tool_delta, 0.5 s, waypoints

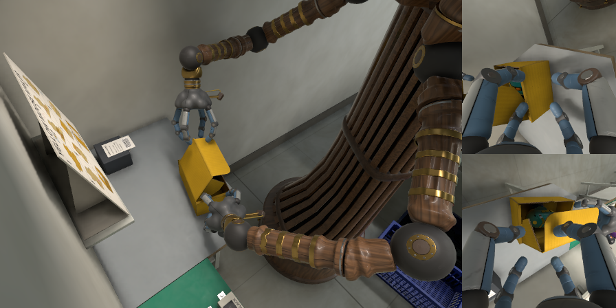R -85 813 795, 7 85 -52, -35 -47 -81, 80, tips 0 -49 179, 51 0 179, 0 50 179, -50 0 179. L 15 936 573, -18 67 72, 78 55 -31, 76, tips 0 47 179, 51 2 179, -1 -48 179, -48 0 179. Base. Camera 1808, 5 75 66, 100 -6 0

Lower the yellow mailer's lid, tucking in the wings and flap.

R485480541500499500501t500501500i498499499m501500500r500500500 L496504504498498499485i494500499m493508498r500500500 B500500500
